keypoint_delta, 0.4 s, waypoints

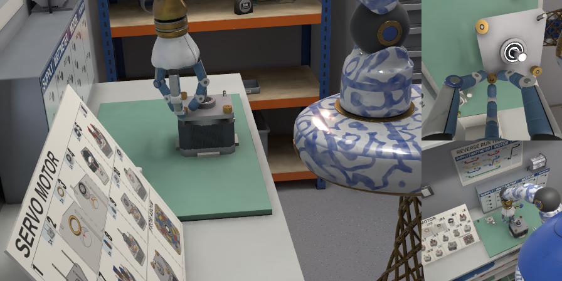R -78 466 1133, 5 100 6, 80 0 -59, 23, tips 0 -19 147, 17 10 147, -17 10 147. Base. Camera 583, -2 43 90, 100 5 0

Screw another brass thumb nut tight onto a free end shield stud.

R500502501496501476504499520t500500500i500500500m500500500 B500500500
